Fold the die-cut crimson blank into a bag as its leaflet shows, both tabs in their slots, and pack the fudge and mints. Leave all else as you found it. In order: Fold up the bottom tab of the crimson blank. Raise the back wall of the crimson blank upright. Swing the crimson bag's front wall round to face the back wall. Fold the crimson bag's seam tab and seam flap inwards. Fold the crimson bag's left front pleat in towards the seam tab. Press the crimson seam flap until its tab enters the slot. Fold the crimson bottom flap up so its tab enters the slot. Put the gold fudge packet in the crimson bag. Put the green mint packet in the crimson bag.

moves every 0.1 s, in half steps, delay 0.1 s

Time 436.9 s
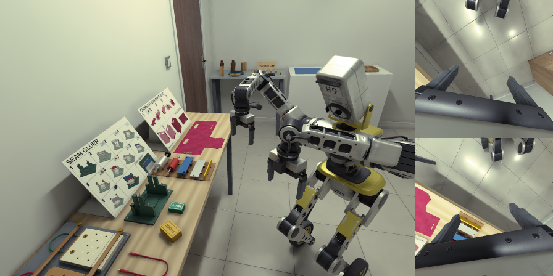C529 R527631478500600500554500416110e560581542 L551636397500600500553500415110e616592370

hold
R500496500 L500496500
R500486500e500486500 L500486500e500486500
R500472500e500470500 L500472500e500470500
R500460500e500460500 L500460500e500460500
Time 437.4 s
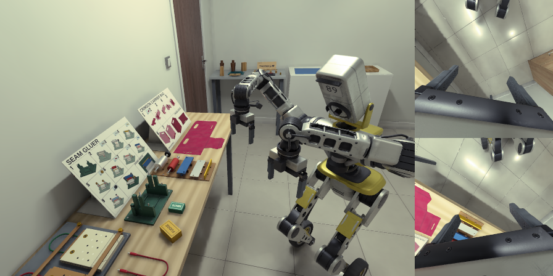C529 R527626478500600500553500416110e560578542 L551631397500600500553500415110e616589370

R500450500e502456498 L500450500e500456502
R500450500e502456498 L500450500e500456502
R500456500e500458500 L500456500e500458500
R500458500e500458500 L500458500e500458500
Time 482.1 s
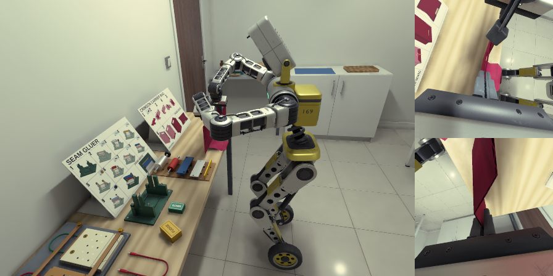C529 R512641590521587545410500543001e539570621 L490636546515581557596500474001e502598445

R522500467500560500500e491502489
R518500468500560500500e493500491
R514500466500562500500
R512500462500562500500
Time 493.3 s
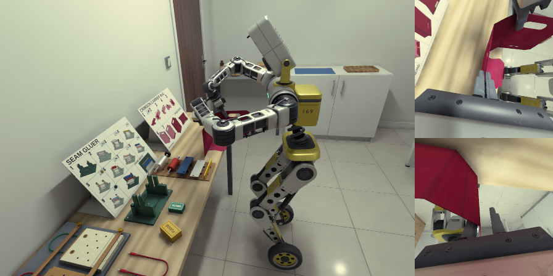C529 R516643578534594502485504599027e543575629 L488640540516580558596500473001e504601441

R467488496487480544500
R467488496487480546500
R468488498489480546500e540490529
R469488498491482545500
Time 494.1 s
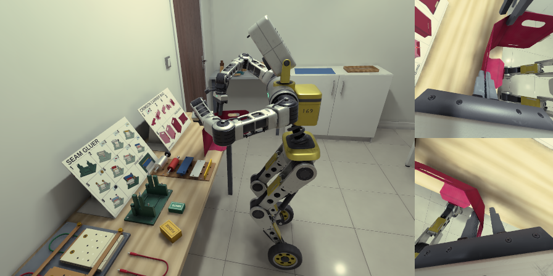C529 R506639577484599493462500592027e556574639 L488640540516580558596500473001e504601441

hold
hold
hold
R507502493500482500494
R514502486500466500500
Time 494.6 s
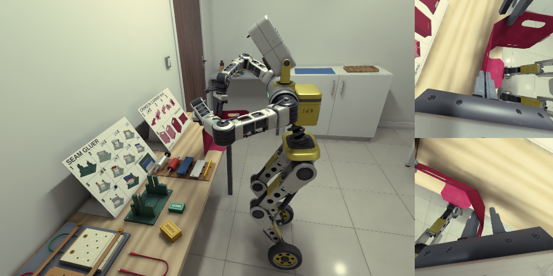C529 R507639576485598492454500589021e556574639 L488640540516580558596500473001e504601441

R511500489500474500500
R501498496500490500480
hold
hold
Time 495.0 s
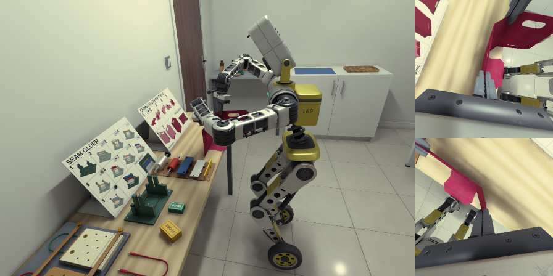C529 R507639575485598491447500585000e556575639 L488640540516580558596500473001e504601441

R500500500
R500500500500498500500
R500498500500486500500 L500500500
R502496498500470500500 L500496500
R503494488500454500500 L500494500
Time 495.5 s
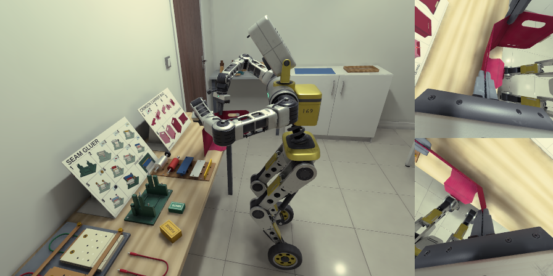C529 R508639575486598490441500580000e556575639 L488640540516580558596500473001e504601441

R503494475500448500500 L500494500
R500496468500464500500e477494481
R496498464500484500500e475486477
R490500465500502500500
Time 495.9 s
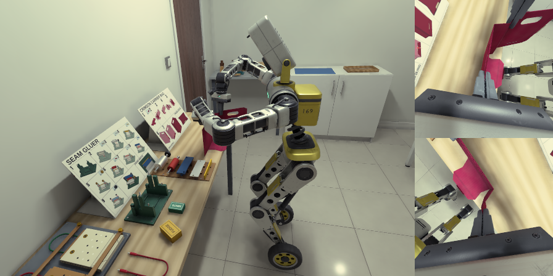C529 R508638568490598486419500559000e552574636 L488639540516580558596500473001e504601440

R486500465500516500500
R482500470500526500500
R478500472500532500500
R477500481500532500500
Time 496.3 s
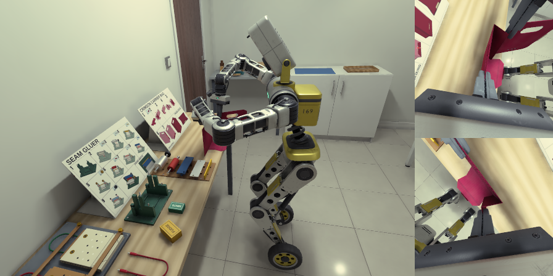C529 R505638562488598487428500570000e546572630 L488639540516580558596500473001e504601441

R484500488500524500500
R498500498500506500500
R511500507500490500500
R522500517500480500500
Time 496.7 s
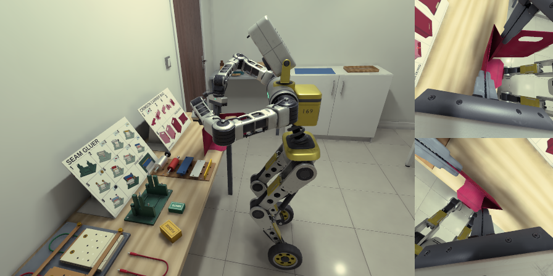C529 R503638561487598489437500578000e545572629 L488639540516580558596500473001e504601441

R525500525500476500500
R522502532500478500500 L500504500
R516504532500482500500 L500506500
R510506529500488500500 L500506500
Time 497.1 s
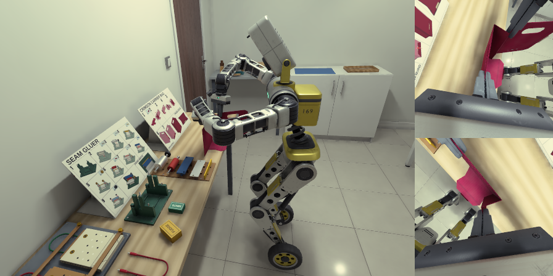C529 R508638567488598487425500566000e551574636 L488640540516580558596500473001e504601441

R505504522500492500500 L500506500
R501502512
R500502504500500498526
hold
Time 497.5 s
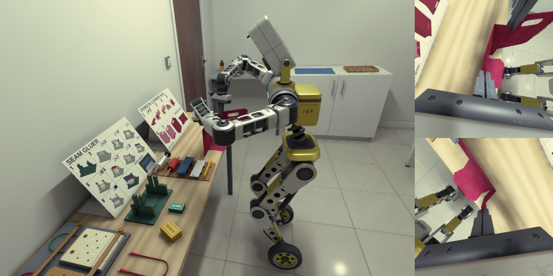C529 R508639570489598486422500563015e554576638 L488640540516580558596500473001e504601441

hold
hold
R500500500502502500500
R504502503505510493500
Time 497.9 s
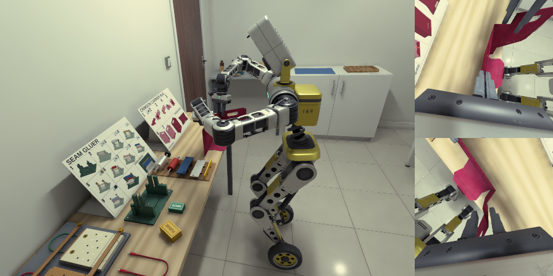C529 R508639570490599486423501563027e553576637 L488640540516580558596500473001e504601441

R509504509508522485500e490484487
R518506514513536476500
R526508517518546468500
R532512518520548463500
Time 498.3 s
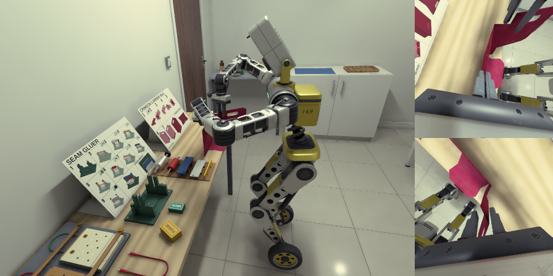C529 R511640573501600495437505578027e550573633 L488640540516580558596500473001e504601441

R536514516521546459500
R540516515525542455500
R540518513525538455500
R533514510520528463500
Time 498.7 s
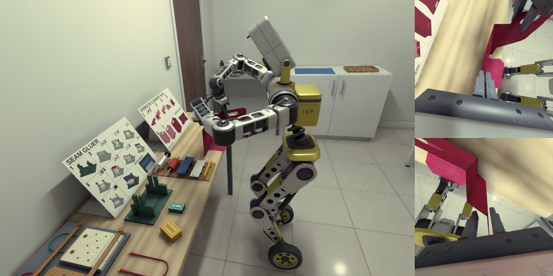C529 R519643576533594507469504595027e543573627 L488640540516580558596500473001e504601441

R525510505515518472500
R514506502508510485500
hold
hold
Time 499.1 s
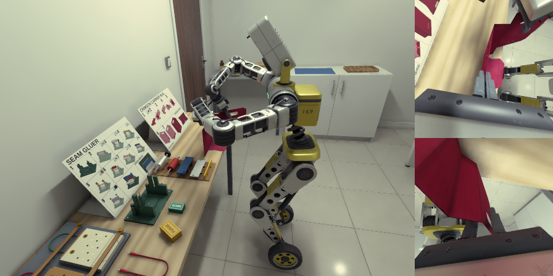C529 R524645577549586510481500598027e540575625 L488640540516580558596500473001e504601441

hold
hold
hold
L500502500
L500502498
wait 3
R495500507500492500496
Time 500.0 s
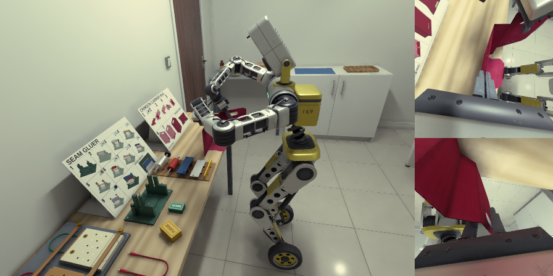C529 R524645577549587510481500598027e540575625 L488640540516580558596500473001e504601440

R491500511500486500500 L500502500
R495500509500488500500
R498500502500496500478
hold
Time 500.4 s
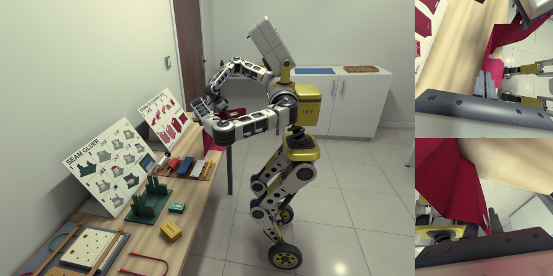C529 R523645579548587513474500597001e540575625 L488640540516580558596500473001e504601440

hold
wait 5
R500500498
R498494484500510500500 L500496500
R496486468500522500500e495488489 L500488500
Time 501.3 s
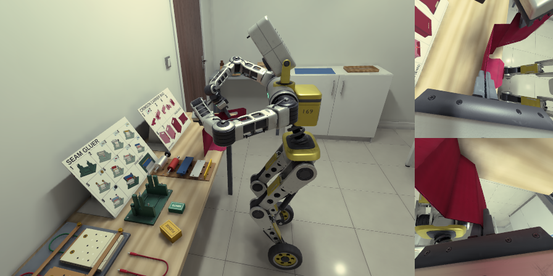C529 R523645578549586513475500597001e539575624 L488640540516580558596500473001e504601440

R492480455500538500500e494486487 L502482502
R490480451500552500500e499490494 L502482504
R488488453500558500500 L503488506
R485496458500560500500 L503496506
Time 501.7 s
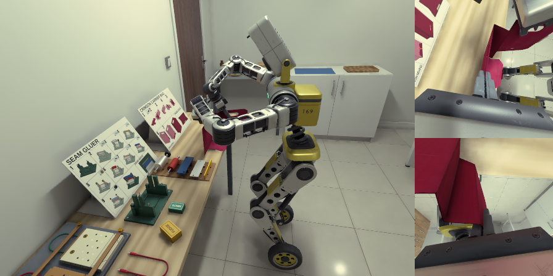C529 R521641567550586494512500599001e539573623 L488637540516580558596500473001e504600441

R483500462500560500500 L503500506500500500500
R480500466500560500500
R478500470500560500500 L500500504
R476500473500560500500 L503500506
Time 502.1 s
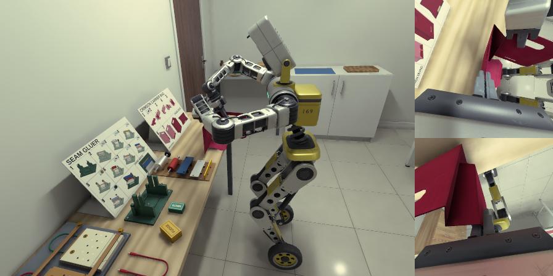C529 R517641560543586473554500584001e541573625 L488637541516580558596500474001e503600442

R477500479500560500500 L503500506
R478500485500560500500e520484512 L502500504
R480500488502558500500e524480513 L500500504
R482500488502558500500
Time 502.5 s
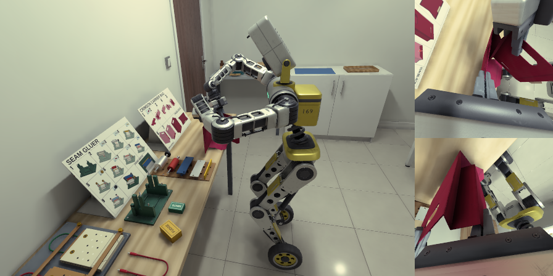C529 R513641556529586459582500557001e545570628 L488637542515580558597500474001e503600442

R485502490500560500500 L502500502
R485500492500560500500 L502500502
R485500494502560500500e523478509
R487500496502560500500e523478507
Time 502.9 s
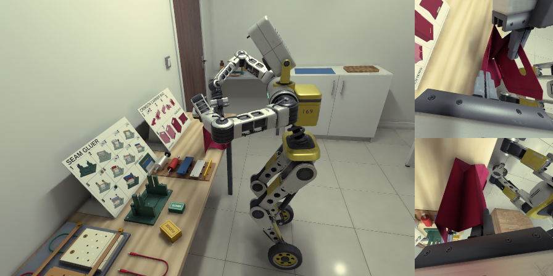C529 R509641554508586450599500515001e551566631 L488637543516580558596500474001e503600443

R494504499502558500500 L500504500
R502508498500554500500 L500508500
R512516497500534498500 L500516498
R520524498 L500522500
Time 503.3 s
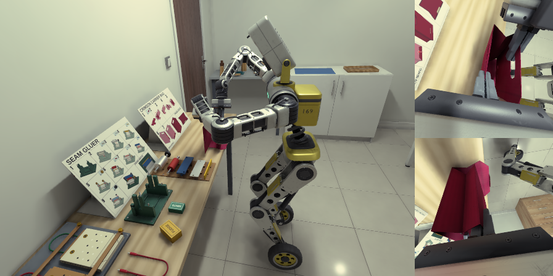C529 R509643553487586451596500473001e554559629 L489638543516580558596500473001e503600443

R514524500 L500518500
R506516499502498500500
R502512500
hold
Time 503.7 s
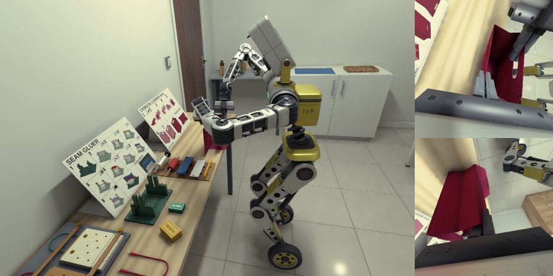C529 R511645553486586451596501473001e554558628 L489640543516580558596501473001e503601443

hold
hold
L498502500498500500523
hold
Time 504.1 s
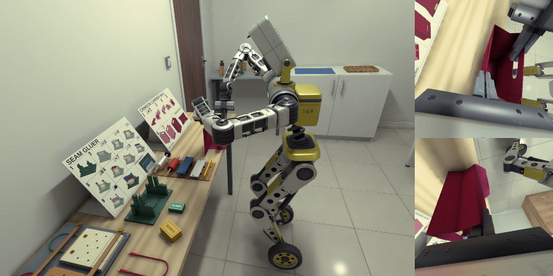C529 R511645553485586451596501473001e554558628 L489640543516580558596501473001e503601443

hold
hold
L498488496
L494462483
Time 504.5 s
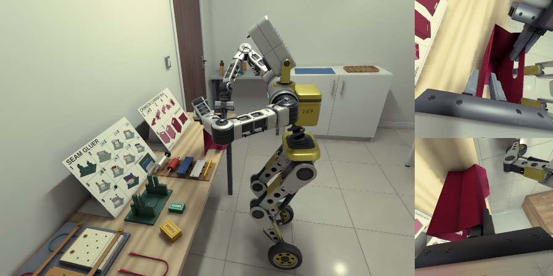C529 R511646553486586451596501473001e554558628 L489639542516580558596501473024e503601443

L496444470494500501500
L508448463482500504500
L525462457467500508500e502436502
L542480450449502514500
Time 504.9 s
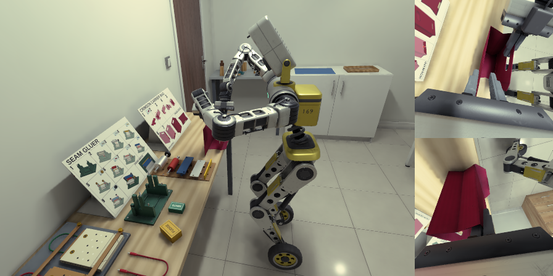C529 R511645553486586451596501473001e554558628 L491629535513587547596500473024e504591441

R502510502 L552496447440502517500
L548508452441500515500
L538520461453500512500
L523536475469500508500
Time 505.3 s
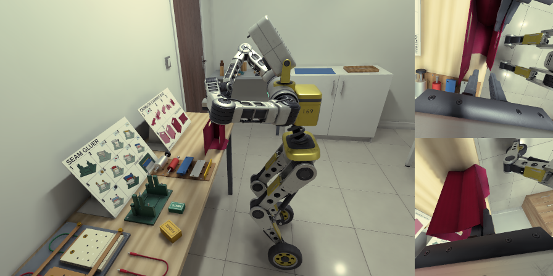C529 R511646553485586451596501473001e554558628 L501630524502600508596500473024e503580448

L512550486482500504500
L505560495
L500554500
L498530500500500500500
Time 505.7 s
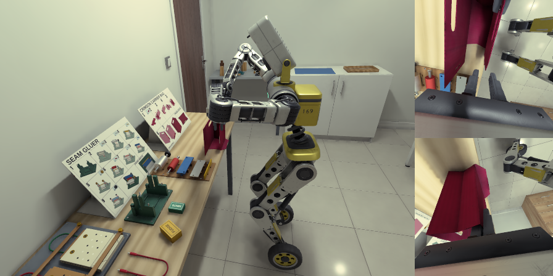C529 R511646553485586451596501473001e554558628 L503642522500600500596500473024e502583450

hold
hold
L500520502500500500497
L500538502500498500500
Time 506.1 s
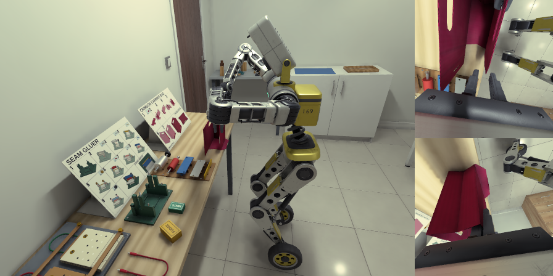C529 R511646553485586451596501473001e554558628 L503645523500600500596500473021e501584451

L500542502500496500497
L498538502
L498532500
L498522500e500504500
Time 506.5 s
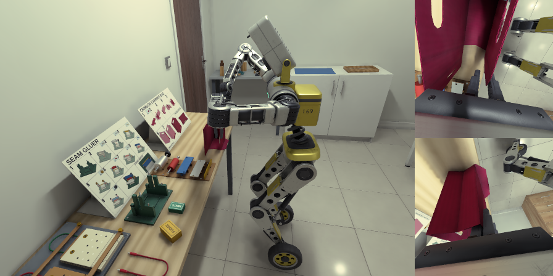C529 R511646553485586451596501473001e554558628 L503652523500600500597500474018e501589451

L500512500
L500504502500500500482
hold
hold
